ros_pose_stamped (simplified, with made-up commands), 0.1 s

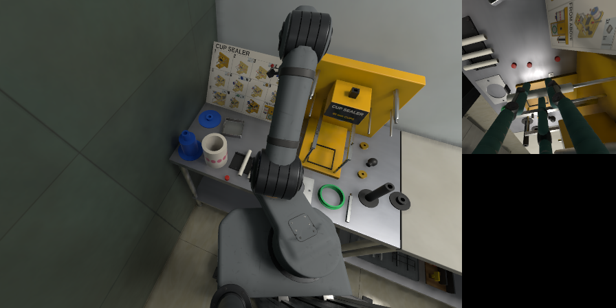R 583 -97 195, -10 -22 -97, 99 10 -12, 38. Base. Head -1 60. Camera 7 168 842, 50 -1 -87, -2 -100 0
pose: {position: {x: 0.5835, y: -0.0966, z: 0.1954}, orientation: {x: 0.662, y: 0.740, z: -0.115, w: 0.038}}
gripper: {position: 0.0378}
base: {forward: 0.0000, left: 0.0000, turn_left: 0.000}
head: {pan: -0.018, tilt: 1.047}

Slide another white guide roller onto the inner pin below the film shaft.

pose: {position: {x: 0.5805, y: -0.0935, z: 0.2024}, orientation: {x: 0.660, y: 0.741, z: -0.115, w: 0.038}}
gripper: {position: 0.0140}
